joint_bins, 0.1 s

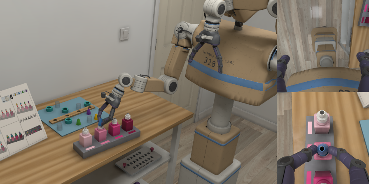R joints 19 -3 9 94 30 -77 60, 513 -365 140, 54 -10 -84, -17 -99 0, 17, tips 0 -18 146, 0 16 146. L joints 153 -6 -108 88 -64 64 -80, 284 19 509, 0 0 -100, 0 -100 0, 126, tips 0 75 146, 0 -74 147. Torso joints 685. Base. Camera 1399 675 973, -66 -61 -44, -70 71 7

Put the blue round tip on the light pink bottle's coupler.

128 127 128 127 128 129 128 4 128 128 128 128 128 128 128 128 128 128 128 128 128 255 128 128 128 128 128 128 128 128 128 128
